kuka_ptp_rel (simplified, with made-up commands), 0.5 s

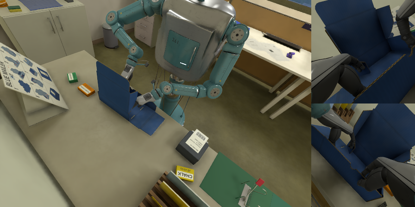R joints 47 54 -84 127 4 -69 81, 402 -184 58, 10 1 -99, 99 9 10, 0, tips 15 42 123, 21 53 125, 1 52 124. L joints 23 11 -53 92 -13 -41 57, 484 -45 33, 28 -36 -89, -91 20 -36, 65, tips 15 -6 124, 21 -86 125, 4 -87 125. Torso joints 334. Base. Camera 902 276 728, -58 -27 -77, -56 81 15

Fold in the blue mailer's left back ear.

R: PTP_REL {A1 -0.03, A2 0.06, A3 -0.01, A4 0.09, A5 -0.06, A6 -0.01, A7 0.04}
L: PTP_REL {A1 -0.30, A2 5.58, A3 -0.20, A4 6.91, A5 6.94, A6 -4.29, A7 -2.84}
L: GRIP(66.2)
